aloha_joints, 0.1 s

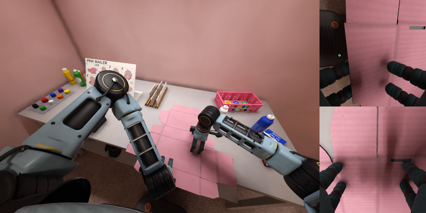R joints 62 29 -77 95 66 -91 -117, 457 -86 16, 0 0 -100, -100 0 0, 94, tips 19 -55 131, 19 55 131, -19 55 131, -19 -54 131. L joints 97 8 -127 136 -126 73 137, 257 44 3, 30 1 -95, 95 0 30, 37, tips 19 26 111, 19 -27 112, -19 -27 112, -19 26 111. Torso joints 668. Base. Head 17 45. Camera 127 23 572, 68 21 -70, 29 -96 0
[1.691, 0.143, -2.220, 2.376, -2.202, 1.279, 2.396, 0.33, 0.019, 0.026, 0.111, 0.019, -0.027, 0.112, -0.019, -0.027, 0.112, -0.019, 0.026, 0.111, 1.080, 0.505, -1.340, 1.656, 1.147, -1.586, -2.048, 0.84, 0.019, -0.055, 0.131, 0.019, 0.055, 0.131, -0.019, 0.055, 0.131, -0.019, -0.054, 0.131, 0.668, 0.000, 0.000, 0.000, 0.298, 0.782]

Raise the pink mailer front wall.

[1.787, 0.314, -2.115, 2.307, -1.855, 1.133, 2.034, 0.33, 0.019, 0.026, 0.111, 0.019, -0.026, 0.111, -0.019, -0.026, 0.111, -0.019, 0.027, 0.111, 1.067, 0.502, -1.355, 1.644, 1.129, -1.568, -2.051, 0.85, 0.019, -0.055, 0.131, 0.019, 0.055, 0.131, -0.019, 0.055, 0.131, -0.019, -0.059, 0.131, 0.668, 0.000, 0.000, 0.000, 0.296, 0.782]
